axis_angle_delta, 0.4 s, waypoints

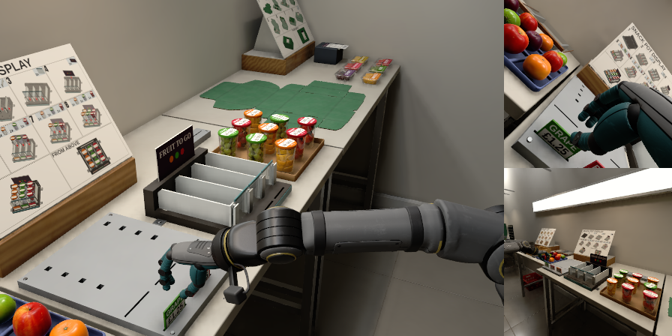R 619 213 880, 34 0 -94, 94 1 34, 17, tips 13 25 104, 18 54 106, 3 55 105. Base. Camera 263 727 1401, 36 -82 -45, -91 -41 2

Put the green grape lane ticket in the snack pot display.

position: 0.6 0.0 -3.2; rotation: 0.33 0.94 0.01 0.5; gripper: 0.8; thumb: 0.0 0.4 0.0; index: 0.0 -0.8 0.0; middle: 0.0 -0.6 0.0
